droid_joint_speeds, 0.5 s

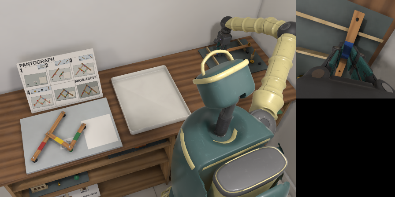R joints 118 52 29 76 -60 -59 -77, 806 -602 42, 0 0 -100, 99 -10 0, 21. Torso joints 589. Base. Camera -415 524 1497, 56 -27 -78, -43 -90 1

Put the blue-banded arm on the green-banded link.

[0.22, -0.01, -0.06, 0.22, -0.04, -0.06, 0.41, 0.91, -0.001, 0.000, 0.000, 0.000]
